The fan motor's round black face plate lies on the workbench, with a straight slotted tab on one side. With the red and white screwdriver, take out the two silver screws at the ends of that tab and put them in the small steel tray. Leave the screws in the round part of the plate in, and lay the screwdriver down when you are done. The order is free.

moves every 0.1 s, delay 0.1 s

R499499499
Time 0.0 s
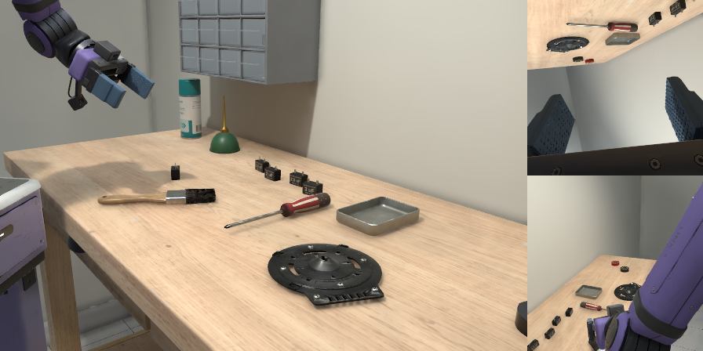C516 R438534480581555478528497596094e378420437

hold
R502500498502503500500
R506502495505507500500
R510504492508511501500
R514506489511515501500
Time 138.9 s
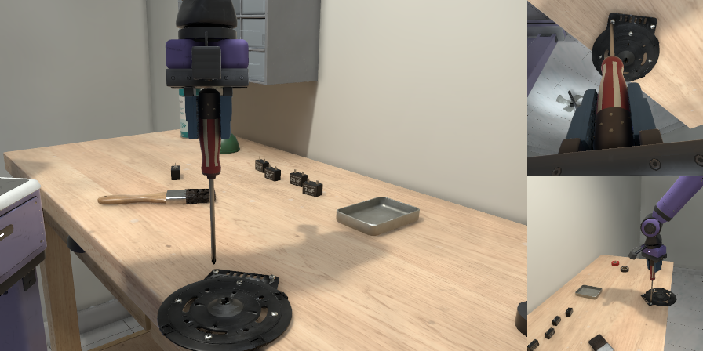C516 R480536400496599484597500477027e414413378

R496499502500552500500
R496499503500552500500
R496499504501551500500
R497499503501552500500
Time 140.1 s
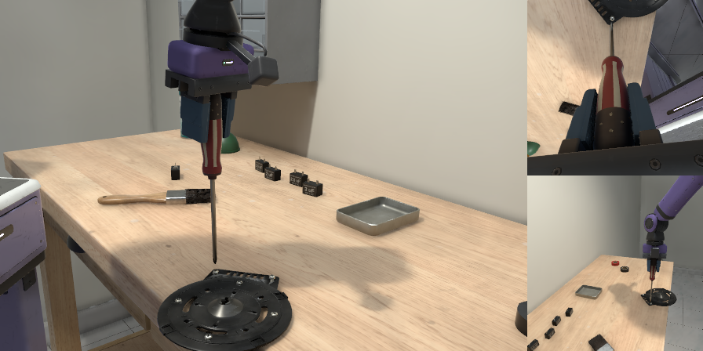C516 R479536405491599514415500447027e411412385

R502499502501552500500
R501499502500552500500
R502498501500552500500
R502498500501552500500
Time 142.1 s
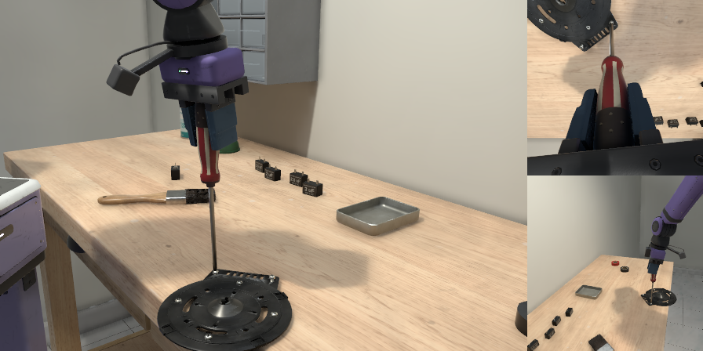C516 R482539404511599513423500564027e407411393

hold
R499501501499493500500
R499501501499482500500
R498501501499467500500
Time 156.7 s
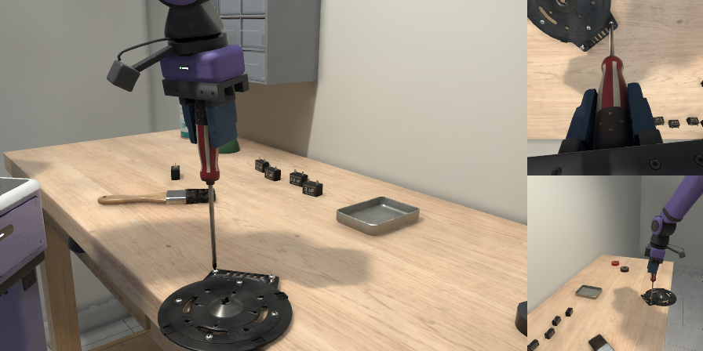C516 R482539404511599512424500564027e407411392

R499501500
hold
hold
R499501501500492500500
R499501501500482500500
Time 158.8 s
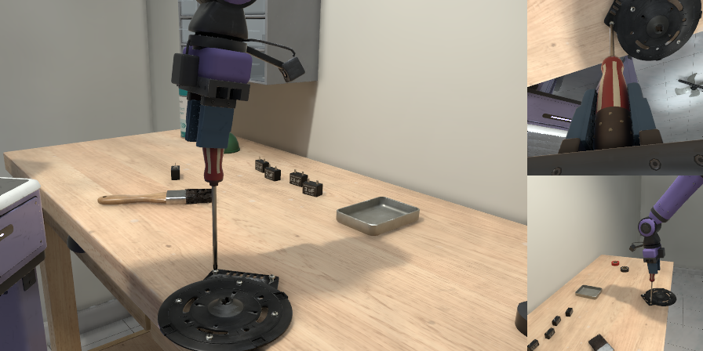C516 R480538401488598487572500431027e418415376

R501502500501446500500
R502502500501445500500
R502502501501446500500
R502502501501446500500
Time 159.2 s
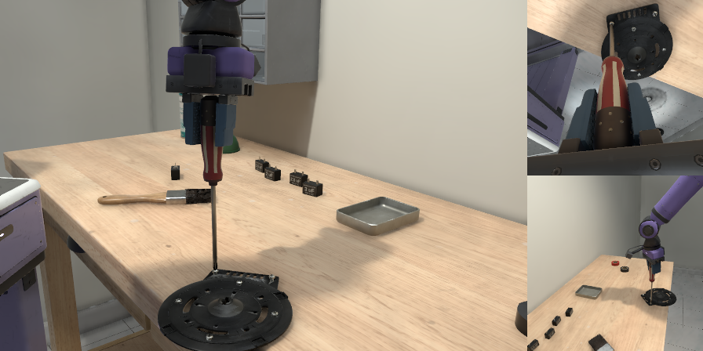C516 R481538400499598483600500494027e417415372

R502502502501445500500
R502502503501445500500
R502502503500446501500e501503477
R501502503501449500500
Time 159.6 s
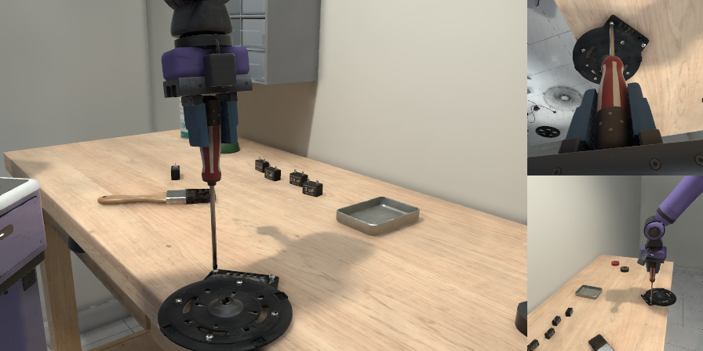C516 R482538401512599487567502574027e416415365

R500502502501467500500
hold
hold
hold
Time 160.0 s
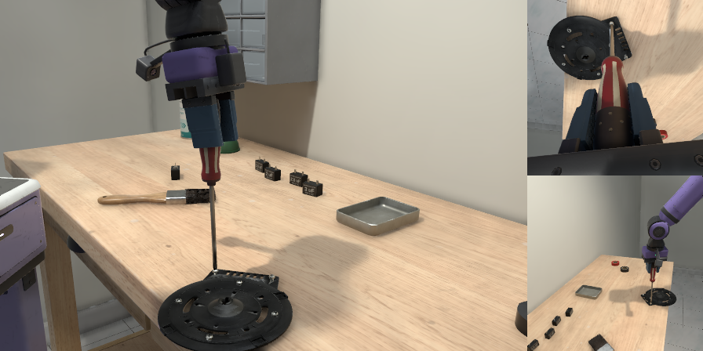C516 R483538402514599491543502590027e416415361

R498496499
R498492498501502500500
R498491497501514500500
R498495498501528500500
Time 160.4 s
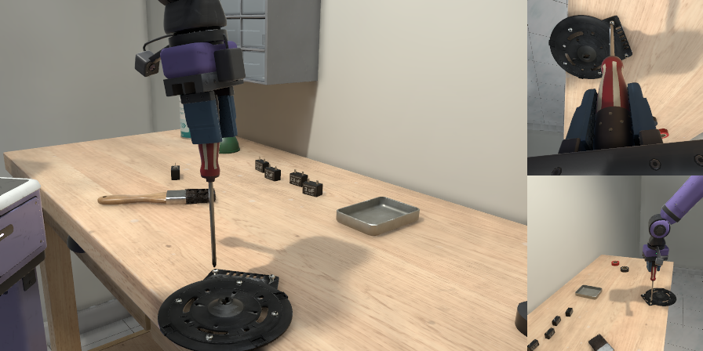C516 R482536400513599491556500583027e414414362

R497497499500541500500
R496498499500548500500
R496498500500551500500
R496499500500551500500
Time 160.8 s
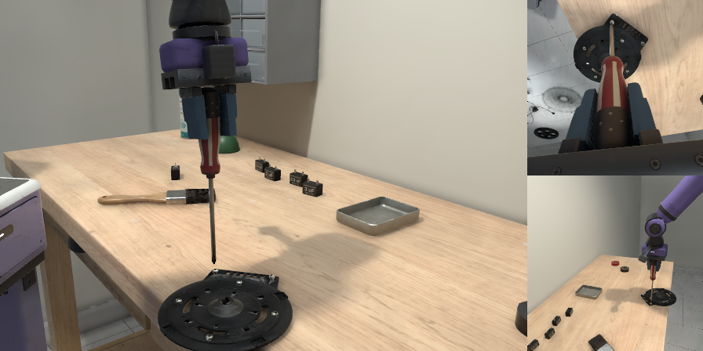C516 R481536400504599484597500526027e414413369

R496499501501552500500
R495499501501553500500
R495499501501552500500
R496498502500552500500
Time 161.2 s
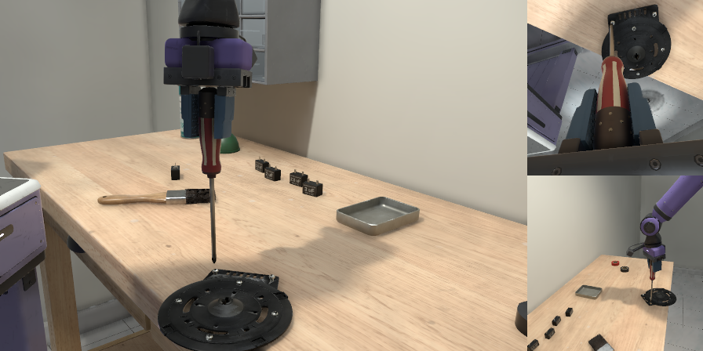C516 R479536400492599486586500449027e416414373

R496498503501552500500
R497499504501551500500
R498499504501552500500
R498499504501553500500
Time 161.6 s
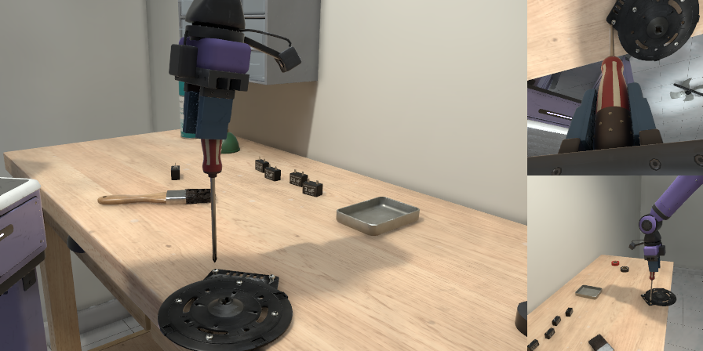C516 R479536402484599496525500403027e416414377

R498499504501552500500
R499499504501551500500
R499498504501552500500
R500498503501553500500
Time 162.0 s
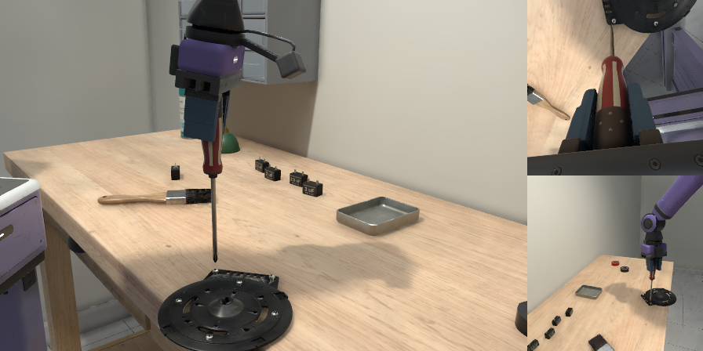C516 R479536404486599507458501409027e414413379

R501499503500552500500
R501499503500552500500
R501498502501552499500
R502498501501552499500
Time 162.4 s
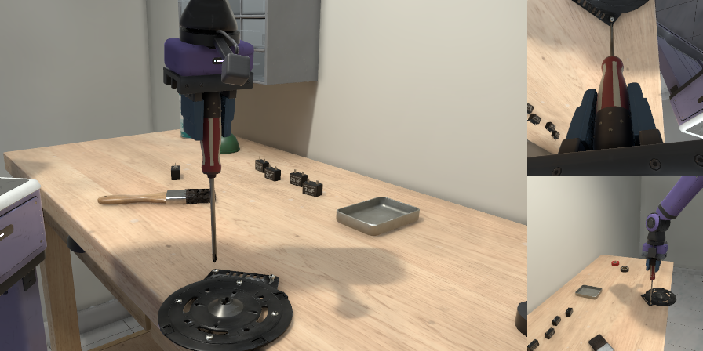C516 R479536405495599515406500465027e410411382

R502499501501552500500
R502498501501552500500
R501498500500552500500
R501499500500548500500
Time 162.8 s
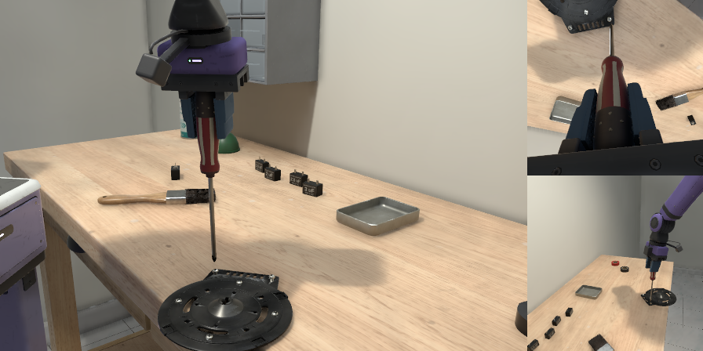C516 R481536405506599515409500541027e406410387

R501499500500531499500
hold
R499498500500501500500
hold
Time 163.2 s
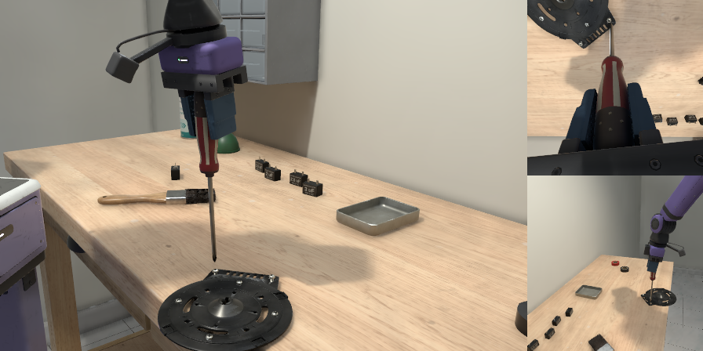C516 R481536405511599512423500564027e405410390

R499499500
R499500497
R500502495
R500503496500501500500
R499503499
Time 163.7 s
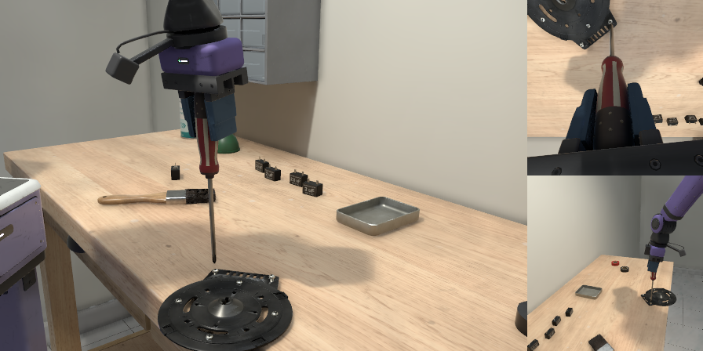C516 R482537404511599512423500564027e406410390

R499502501
R499502501
R499503500
R499503500
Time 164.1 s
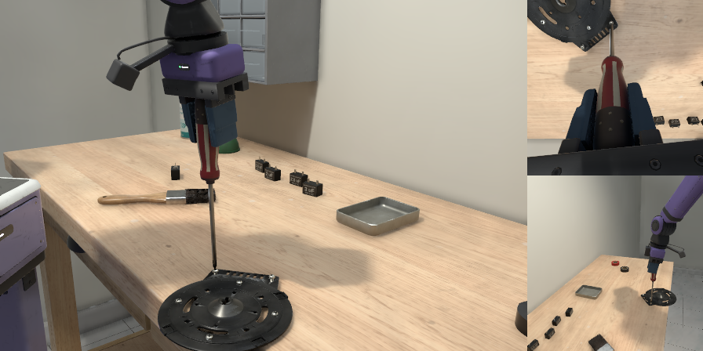C516 R481538404511599512424500565027e407411390

R499501500
hold
hold
R499501500500492500500
R499501501499482500500e506501490
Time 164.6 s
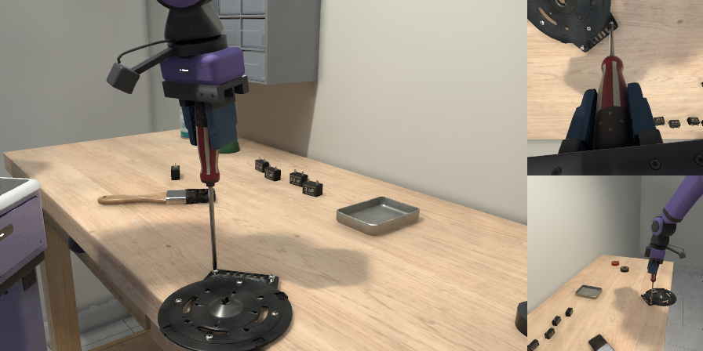C516 R482539404510599513421500561027e407411390

R498501501499467500500e509502485
R497501501499453500500
R496501500500447500500
R496501500500447499500
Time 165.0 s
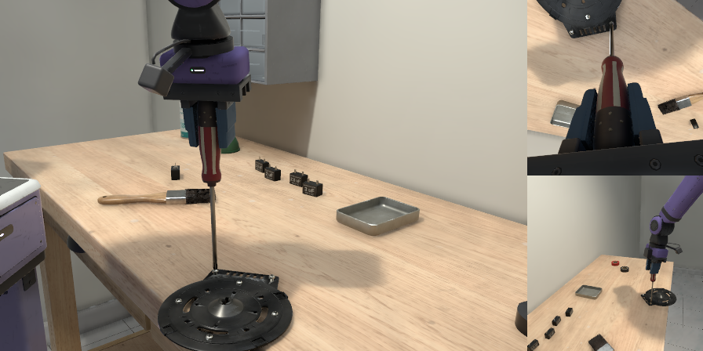C516 R481538404498599516400499495027e411412383

R496501500500446499500
R496501499499445499500
R496501498500445499500
R497501498500446499500
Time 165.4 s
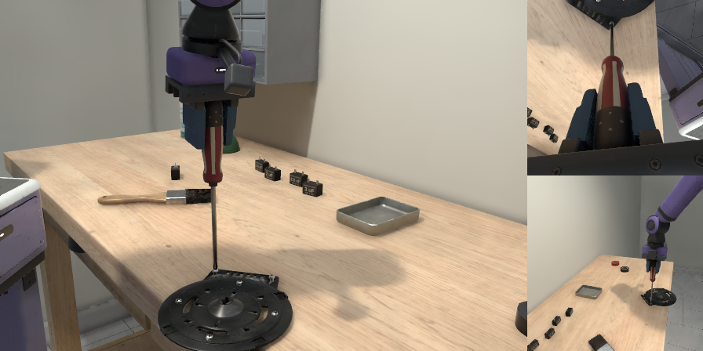C516 R479538404489599511428499431027e415414379

R498501498500445499500
R498501498500446499500
R499502497501446499500
R500502497501446500500
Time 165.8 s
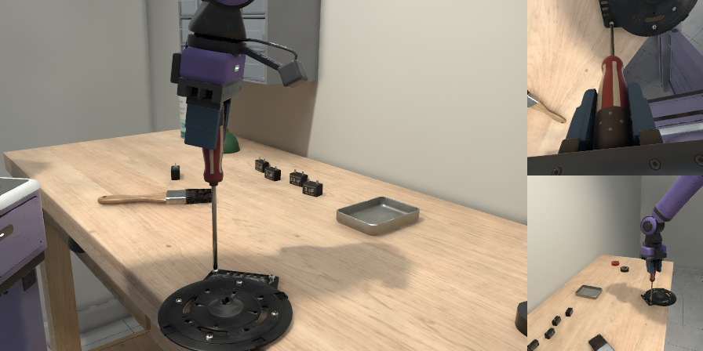C516 R479538402484599499500499400027e418415376

R501502498501445500500
R500502498501446499500
R501502498501446499500
R501502499501446500500
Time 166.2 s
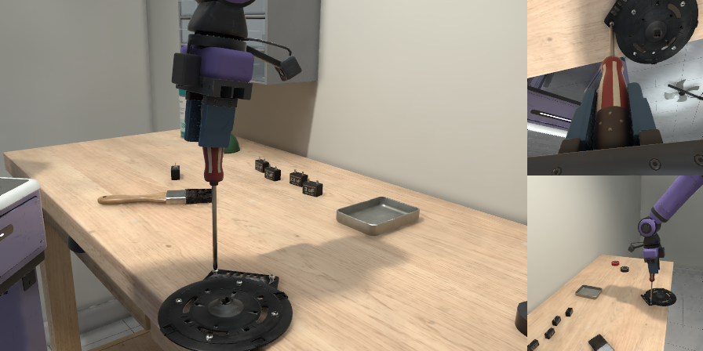C516 R480538401490599486578500438027e419415374

R502502500501445500500e501501487
R502502500501445500500
R502502500501445500500
R502502501501445500500
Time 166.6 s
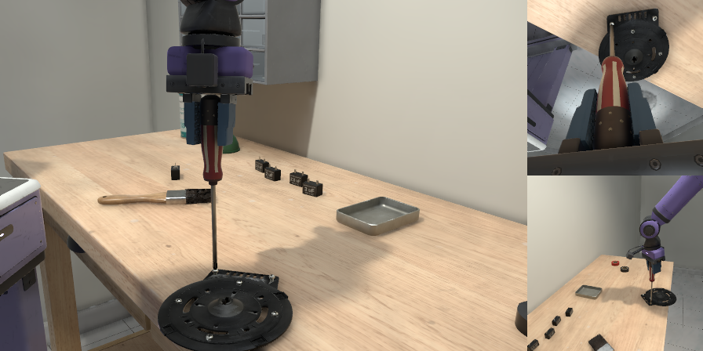C516 R481538400500599483600500504027e418415369

R502502502501446500500
R502502502501446500500
R502502503501446500500
R501502503501449500500
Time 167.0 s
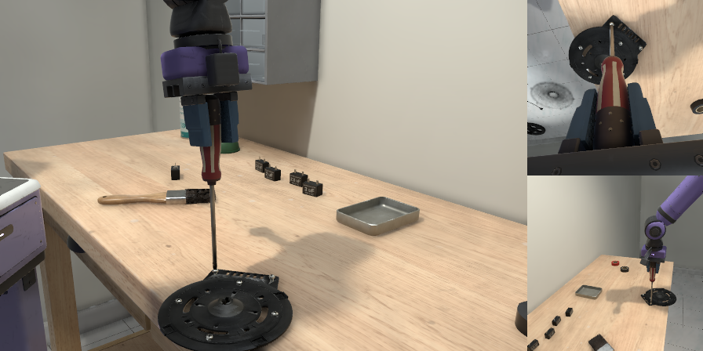C516 R482538401511599488567501575027e417415363

R500502503501468500500
R499502501501489500500
R499502501
hold
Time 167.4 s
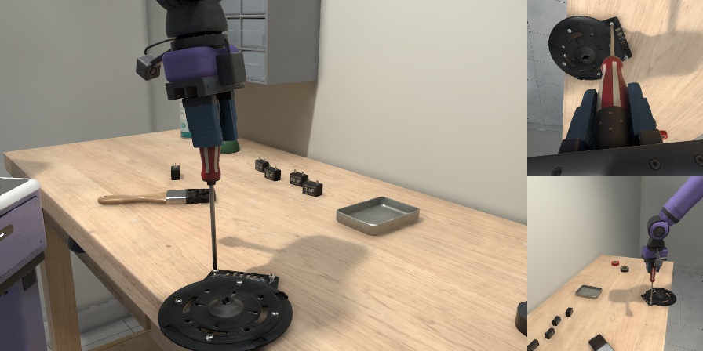C516 R483538401514599492543502590027e417416359

R499501501
R498496499
R498492498501502500500
R498492497501514500500
R498494498501528500500
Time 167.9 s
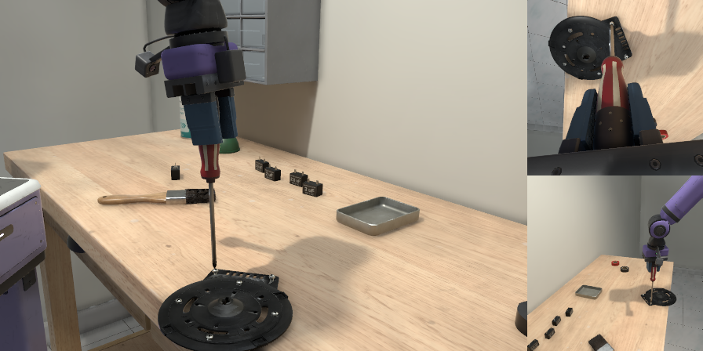C516 R482536401513599492551500586027e415415360

R497497499500540500500
R496498499500549500500
R496498500500552500500e504501514
R496498500500552500500
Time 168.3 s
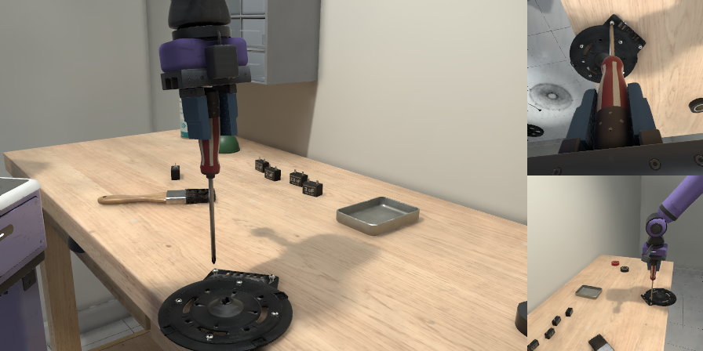C516 R481536400507599486590500543027e415414366

R496499500501552500500
R495499501501552500500
R495499502500552500500
R496499503500552500500
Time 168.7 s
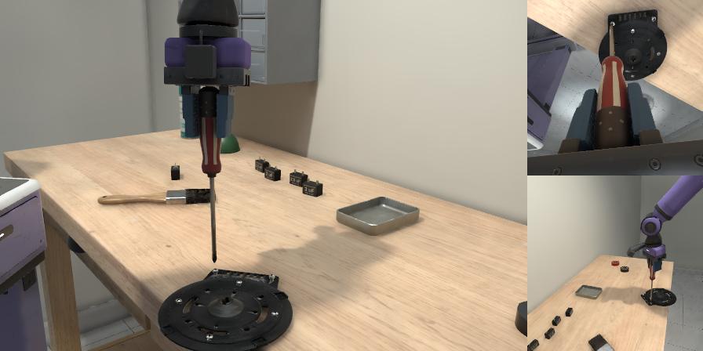C516 R480536401493599486591500458027e416414371

R497499503501551500500
R497499503501551500500
R497498503501552500500
R498498504501552500500
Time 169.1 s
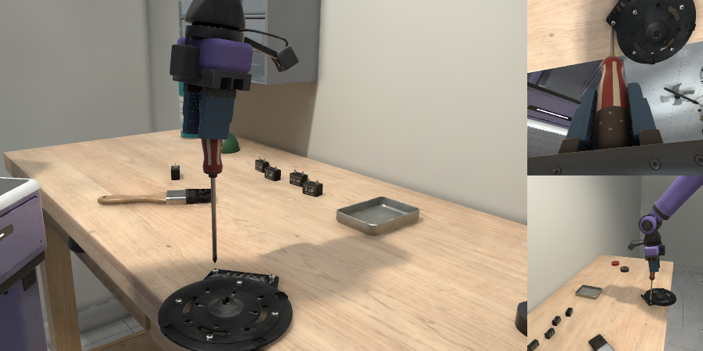C516 R479536402486599493543500410027e416414374

R499499504501551500500
R499499504501551500500
R499499503501552500500
R500499503500552500500
